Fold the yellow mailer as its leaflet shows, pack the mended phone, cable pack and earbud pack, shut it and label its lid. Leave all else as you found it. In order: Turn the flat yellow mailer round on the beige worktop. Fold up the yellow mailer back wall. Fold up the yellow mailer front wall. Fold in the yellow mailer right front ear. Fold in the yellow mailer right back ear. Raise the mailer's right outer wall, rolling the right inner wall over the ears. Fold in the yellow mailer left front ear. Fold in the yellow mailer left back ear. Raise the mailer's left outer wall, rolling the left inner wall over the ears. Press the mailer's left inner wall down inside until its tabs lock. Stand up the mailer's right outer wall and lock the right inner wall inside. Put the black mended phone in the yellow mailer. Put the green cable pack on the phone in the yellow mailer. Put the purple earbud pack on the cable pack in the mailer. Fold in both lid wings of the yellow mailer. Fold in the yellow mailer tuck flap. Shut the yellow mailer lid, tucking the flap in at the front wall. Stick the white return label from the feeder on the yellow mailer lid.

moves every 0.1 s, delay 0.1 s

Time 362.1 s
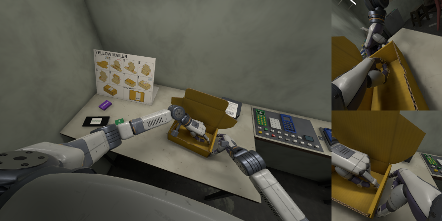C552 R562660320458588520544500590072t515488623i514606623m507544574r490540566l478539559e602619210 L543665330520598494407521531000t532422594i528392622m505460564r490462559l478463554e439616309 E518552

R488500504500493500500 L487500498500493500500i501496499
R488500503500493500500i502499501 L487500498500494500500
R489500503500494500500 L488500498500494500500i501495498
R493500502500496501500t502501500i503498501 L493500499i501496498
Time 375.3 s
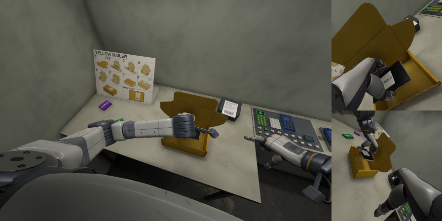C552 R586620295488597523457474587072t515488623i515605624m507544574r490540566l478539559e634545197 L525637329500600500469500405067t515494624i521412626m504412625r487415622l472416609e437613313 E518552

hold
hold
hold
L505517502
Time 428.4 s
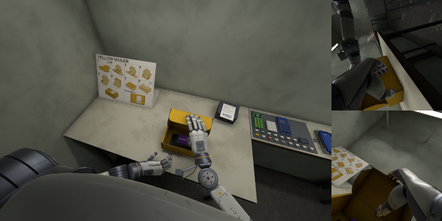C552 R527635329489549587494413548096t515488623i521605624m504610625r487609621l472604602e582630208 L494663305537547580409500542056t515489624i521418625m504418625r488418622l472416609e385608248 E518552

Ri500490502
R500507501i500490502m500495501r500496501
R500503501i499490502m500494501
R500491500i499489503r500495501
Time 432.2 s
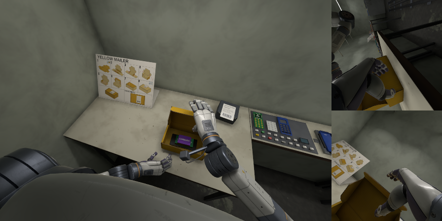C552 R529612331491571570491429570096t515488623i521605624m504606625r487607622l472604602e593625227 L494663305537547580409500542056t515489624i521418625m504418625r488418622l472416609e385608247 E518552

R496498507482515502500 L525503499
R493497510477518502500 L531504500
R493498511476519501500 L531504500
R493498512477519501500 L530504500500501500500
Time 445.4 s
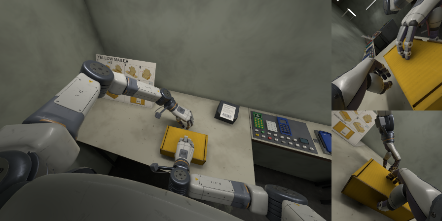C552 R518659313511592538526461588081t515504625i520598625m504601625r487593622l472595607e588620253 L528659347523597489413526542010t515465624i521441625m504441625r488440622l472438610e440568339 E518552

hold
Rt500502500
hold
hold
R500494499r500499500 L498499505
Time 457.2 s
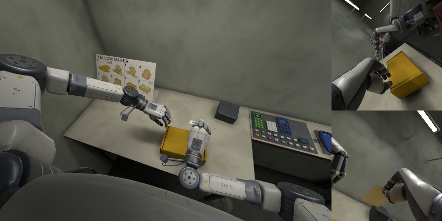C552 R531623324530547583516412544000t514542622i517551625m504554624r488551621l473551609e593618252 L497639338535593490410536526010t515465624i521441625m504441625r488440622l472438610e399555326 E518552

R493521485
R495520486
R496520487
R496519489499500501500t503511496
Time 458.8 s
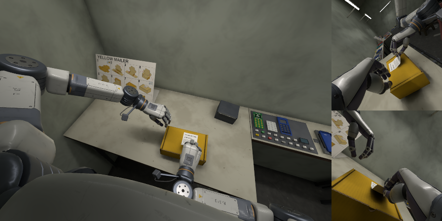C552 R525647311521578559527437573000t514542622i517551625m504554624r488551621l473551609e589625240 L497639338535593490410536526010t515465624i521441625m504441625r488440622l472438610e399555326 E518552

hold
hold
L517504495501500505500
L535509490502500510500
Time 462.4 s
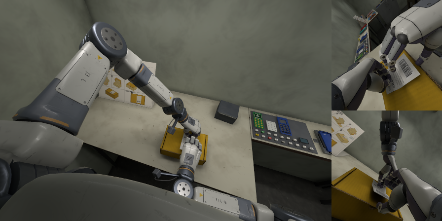C552 R525647312521578558527438574057t516506624i520577625m504577625r487577622l472580609e589625241 L531653329501600500404501528000t516457622i521446624m504445623r488440622l472438610e457543340 E518552

Rt499508500
Rt499504500
hold
R500501501497500501500
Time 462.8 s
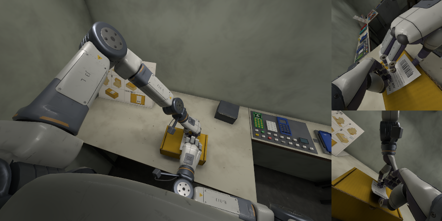C552 R525647312521579558527438574047t515516624i521577625m504577625r487578622l472580609e589625241 L531653329501600500404501528000t515458622i521446624m504444624r488440622l472438610e457543340 E518552

R500500500493500503500 Lt500506502
R500500499490500504500
R500500499489500504500
R499500498489500504500
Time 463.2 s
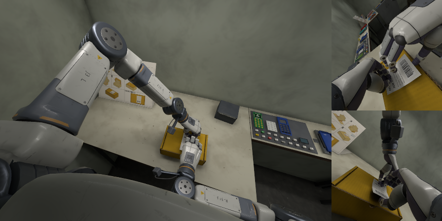C552 R525647311518585550529447580046t515516624i521577625m504577625r487578622l472580609e589625241 L531653329501600500404501528000t515459622i521446624m504444624r488440622l472438610e457543340 E518552

R499499496490500503500e499499504
R498498492490500503500
R496496489491500503500
R495495487492500503500 L497507501
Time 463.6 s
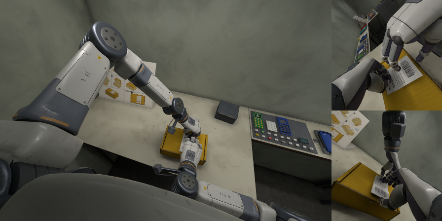C552 R524646307513592537531460586046t515516624i521577625m504577625r487578622l472580609e588625241 L531653329501600500404501528000t515459622i521446624m504444624r488440622l472438610e457543340 E518552

R495495487492500503500 L495504502500500500500
R497494492492500503500 L492500503499500498500
R499493498492500503500 L487493504499500497500
R501493504491500502500 L481486505498500495500
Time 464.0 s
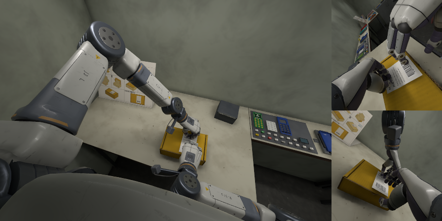C552 R522644302510595528533470590046t515516624i521577625m504577625r487578622l472580609e586626240 L530653329501600500404501528005t516461623i521443625m504441625r488440622l472438610e454543340 E518552

R502494508491499502500 L477481506498500494500t500502500i500499500
R504496512491499503500 L471480508498500492500
R505499516492498503500e504495512 L465481510498500490500
R507502519492498503500e505494513 L460484512497500488500
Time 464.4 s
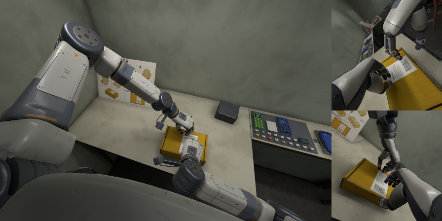C552 R523642305505599514532485593046t515516624i521577625m504577625r487578622l472580609e585625244 L520645332512599497405512527009t515465624i521441626m504441625r488440622l472438610e430544339 E518552

R507503521492497502500e505493512 L456486512496500488500
R507504521493497502500e504494510 L457486512496500488500
R507506519494498502500e503495509 L460487511496500488500
R506512514495499502500 L470491508497500491500
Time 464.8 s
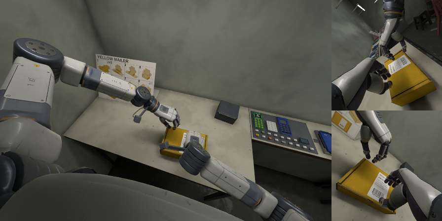C552 R526643313501600504529496596046t515516624i521577625m504577625r487578622l472580609e588623248 L503638336528596492408529526010t515465624i521441626m504441625r488440622l472438610e404552328 E518552

R504518509497499501500 L483495505
R502521503 L495498502499501499500
R501517500
R501512500 L501500500500500500500
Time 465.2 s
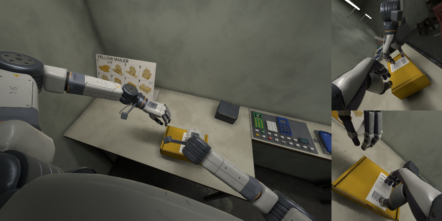C552 R527649316500600500528500596046t515516624i521577625m504577625r487578622l472580609e588623248 L497636338534593490410536526010t515465624i521441626m504441625r488440622l472438610e399553326 E518552

R500509500
R499509500
R499509500
R499509499
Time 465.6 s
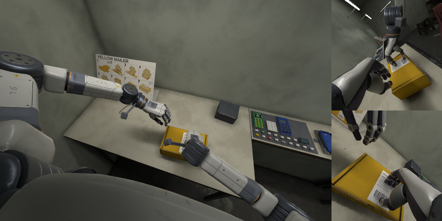C552 R527653317500600501528499596046t515516624i521576625m504577625r487578622l472580609e588623246 L497636338534593490410536526010t515465624i521441626m504441625r488440622l472438610e399554326 E518552

hold
Ri501502501
Rm500501501
hold
Ri501503501
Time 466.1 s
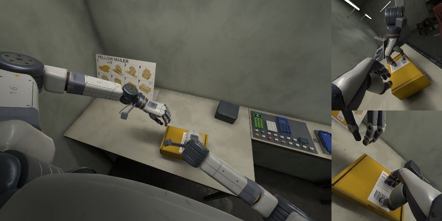C552 R527653317500600503528497596045t515516624i521576625m504577625r487578622l472580609e588623246 L497636339534593490410536526010t515465624i521441626m504441625r488440622l472438610e399554326 E518552

Rm500501501
Ri501503501
Ri501504501
L500501502
hold
Rm500501501
Ri502505501 L500501502
Rm500502501
hold
R500507500t500494500i502511500m500508501r500506500l500506500 Lt500506500i500494500m500494500r500494500l500494500
R500498500t500483500i502525499m500520501r500517500l500513498 Lt500518500i500482500m500482500r500487500l501487500
R501486500i502527498m500524500 L499501502t500529500i500474500m500476500r500473500l500473499
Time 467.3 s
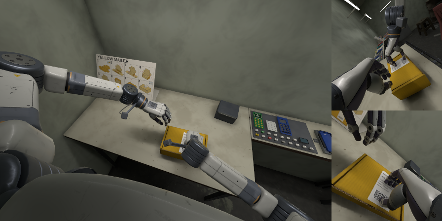C552 R527653317500600502528498596051t515514624i522579625m504579625r487581622l472584609e588624246 L497636339534593490410536526015t515468624i521438626m504438625r488437622l472435610e399554326 E518552

R505477499499498500500i500517498m500522499e506493508 L496500501500499500500t500529500i500471500m500473500r500475501l500475498
R511473495500497500500i498499500m500503499e514490504 L491498500500497500500t500520500m500480500
R523476489502495500500i498492501m500495499e528487492 L483496499500494500500r500489499
R534479485503492500500m500492500 L475495498500492500500l500497499
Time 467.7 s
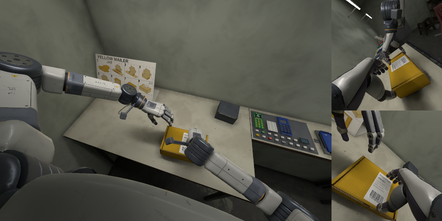C552 R530644314500600501525499597086t515499624i522600624m504601625r487595622l473593607e594620246 L494636338535593491410536523077t515499624i521407626m504408626r488410623l473408608e395553323 E518552

R544482481504490500500 L469494499500490500500
R549483480504488500500 L466493500500489501500l500498499e467501467
R552484479504488499500 L463493500500488501500l500498499e465502462
R551484478505488499500 L463493499500488501500e468502460
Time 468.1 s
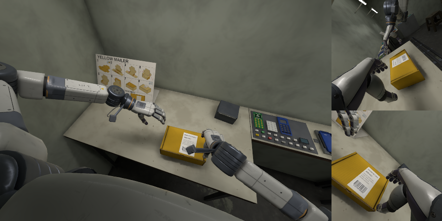C552 R548637307500600507511493599081t515499624i521595625m504594625r487595622l473593607e615607230 L481633339535594496407535510080t515501624i521406626m504406626r487405621l473406607e381553310 E518552

R551484478505488500500 L463493499500488501500e471502459
R548484479505489500500 L465493499500489501500
R531490487503493500500 L477496500499493500500l500501501
L492499501500497500500
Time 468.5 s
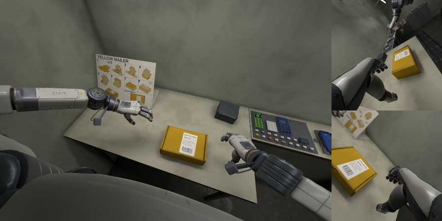C552 R566631300499599513496487599081t515499624i521595625m504594625r487595622l473593607e630587213 L468630339534594502406534496080t515501624i521406626m504406626r487405621l473404606e373553298 E518552

R502501502 L499502502l500500501
hold
hold
hold
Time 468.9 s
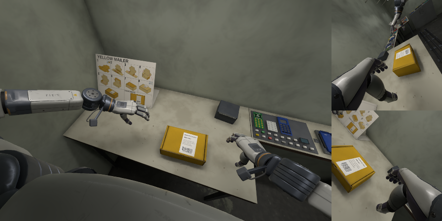C552 R569630298499599514494486599081t515499624i521595625m504594625r487595622l473593607e632581209 L466630339534594503406534494080t515501624i521406626m504406626r487405621l473405607e371553295 E518552

hold
R500500498 L500499498
hold
L500499499
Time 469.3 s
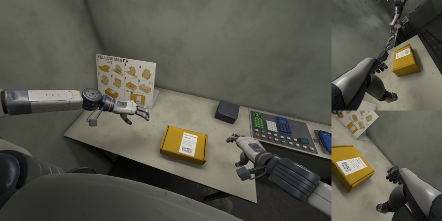C552 R569630298499599514494486599081t515499624i521595625m504594625r487595622l473593607e632581209 L466630339534594503406534494080t515501624i521406626m504406626r487405621l473406607e371553295 E518552

hold
L500500499
hold
R500500500
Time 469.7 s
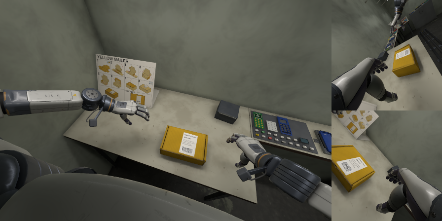C552 R569630298499599514494486599081t515499624i521595625m504594625r487595622l473593607e632581209 L466630338534594503406534494080t515501624i521406626m504406626r487405621l473406607e371553295 E518552

hold
hold
hold
hold
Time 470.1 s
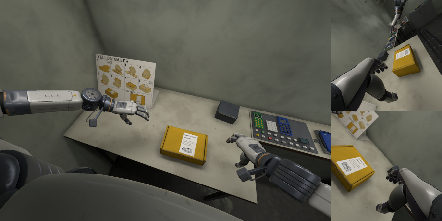C552 R569630298499599514494486599081t515499624i521595625m504594625r487595622l473593607e632581209 L466630338534594503406534494080t515501624i521406626m504406626r487405621l473406607e371553295 E518552

hold
hold
hold
hold
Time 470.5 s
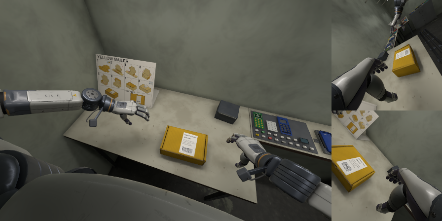C552 R569630298499599514494486599081t515499624i521595625m504594625r487595622l473593607e632581209 L466630338534594503406534494080t515501624i521406626m504406626r487405621l473406607e371553295 E518552

done
